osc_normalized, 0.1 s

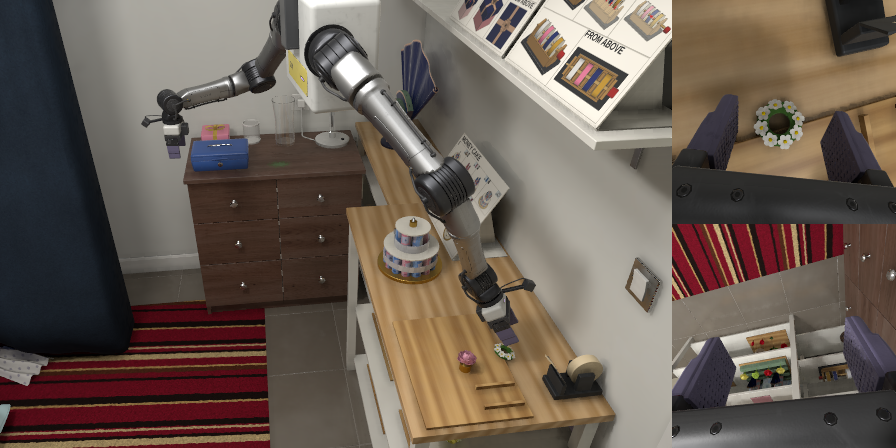R 431 -446 241, 0 0 -100, -24 -97 0, 94. L -319 570 81, -45 38 -81, 54 84 10, 72. Base. Camera 435 1455 1098, -25 -80 -54, -95 30 0

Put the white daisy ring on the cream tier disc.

[0.000, 0.000, 0.000, 0.000, 0.000, 0.000, -1.00, 0.002, 0.011, -0.019, 0.000, 0.000, 0.000, -0.54, 0.000, 0.000, 0.000]
